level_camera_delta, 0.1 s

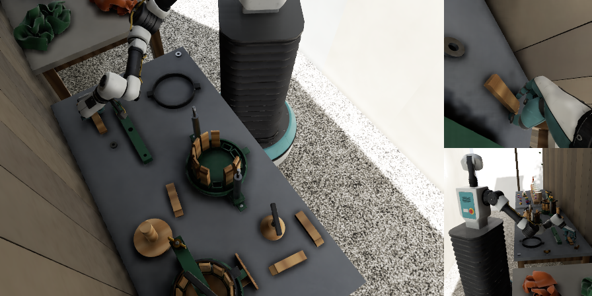R -506 1086 753, -23 90 37, -85 0 -53, 22, tips 15 21 125, 15 73 126, 6 44 74, -10 40 66, -22 39 59. Base. Camera 1104, -1 87 48, 100 1 0

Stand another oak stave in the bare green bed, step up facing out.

R500500500500500500492t500506500i500494500m500500500r500500500l500500500 B500500500
